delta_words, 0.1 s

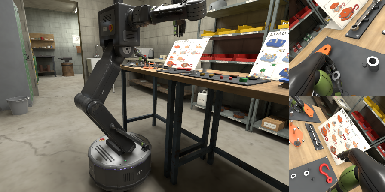R 230 -130 1206, 1 100 0, 40 0 92, 96, tips 15 -12 123, 21 106 124, 4 106 125, -13 107 122, -28 104 102. L -10 133 1763, 2 99 -12, -100 1 -8, 12, tips 17 -27 106, 18 -64 108, 6 -44 74, -10 -40 66, -21 -39 60. Base. Camera 996, 0 26 96, 100 -1 0

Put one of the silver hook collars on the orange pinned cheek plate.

R right 0t500500500i500500500m500500500r500500500l500500500 L down 1 close 12t500495498i501505497m500500498r500500498l501500498 B500500500
